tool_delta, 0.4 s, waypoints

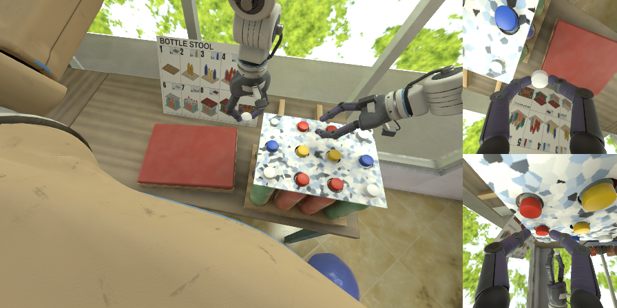R 249 423 322, -58 77 28, -43 0 -90, 30, tips 0 -23 146, 0 24 147. L 41 415 346, -1 100 0, -96 -1 -27, 24, tips 0 21 145, 0 -20 146. Base. Head 31 61. Camera 1478, 0 88 48, 100 0 0

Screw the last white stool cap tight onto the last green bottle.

R501500499500500500499t500500500i500500500 L515423499501500479485t500481493i500527488 B500500500
